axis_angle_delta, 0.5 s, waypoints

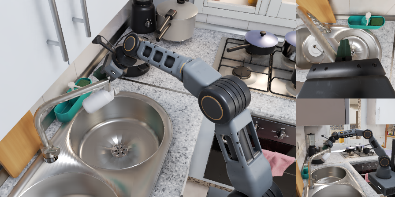R 632 -224 1194, 72 15 -68, 22 -97 1, 0. Camera 211 451 1826, 24 -68 -69, -94 -34 0

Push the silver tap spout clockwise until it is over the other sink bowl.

position: -5.7 7.4 0.0; rotation: -0.01 0.22 0.97 4.0; gripper: 0.1
